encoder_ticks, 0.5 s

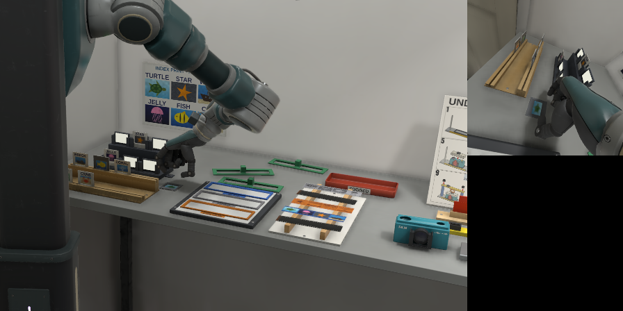R joints 33 44 -46 69 96 -62 -55, 510 -207 28, -23 14 -96, 52 85 1, 30, tips 16 16 107, 16 78 108, 6 44 74, -10 40 66, -22 39 60. Torso joints 815. Base. Camera -1188 -323 651, 95 -2 -31, -1 -100 4
2419,2546,1522,2836,3139,1347,1425,30,16,16,107,16,78,108,6,44,74,-10,40,66,-22,39,60,815,0,0,2048

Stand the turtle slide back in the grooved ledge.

2461,2493,1507,2729,3154,1260,1310,30,15,15,107,16,78,108,6,44,75,-10,40,67,-21,39,60,815,0,0,2048
